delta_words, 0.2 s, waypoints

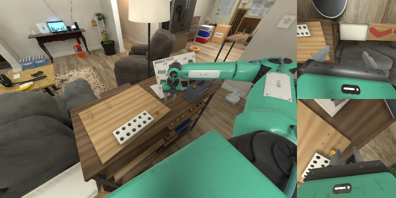R 143 486 490, 1 100 0, 100 -1 1, 42. L -472 236 68, 0 100 0, -89 0 -46, 110. Base. Head -28 45. Camera 603, 0 71 71, 100 0 0

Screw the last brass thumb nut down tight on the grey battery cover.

R left 32 down 11 near 18 ccw 9 L right 0 tipaway 0 E501500
